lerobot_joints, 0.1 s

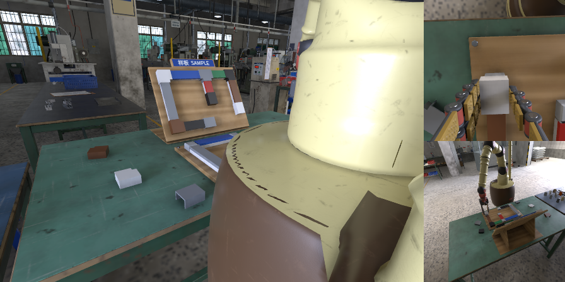R joints 64 17 41 93 0 29 130, 256 -468 74, 0 0 -100, 25 97 0, 41. Torso joints 287. Base. Camera 9 291 307, 61 -71 -36, -75 -66 2
{"j1.pos": 64.4, "j2.pos": 17.3, "j3.pos": 40.9, "j4.pos": 92.6, "j5.pos": 0.3, "j6.pos": 29.0, "j7.pos": 129.9, "grip.pos": 31, "t1.pos": 286.8, "forward.pos": 0.0, "left.pos": 0.0, "turn_left.pos": 0.0}

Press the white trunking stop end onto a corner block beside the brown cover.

{"j1.pos": 64.4, "j2.pos": 17.8, "j3.pos": 41.1, "j4.pos": 92.4, "j5.pos": 0.6, "j6.pos": 28.6, "j7.pos": 129.8, "grip.pos": 24, "t1.pos": 286.8, "forward.pos": 0.1, "left.pos": 0.1, "turn_left.pos": 0.0}
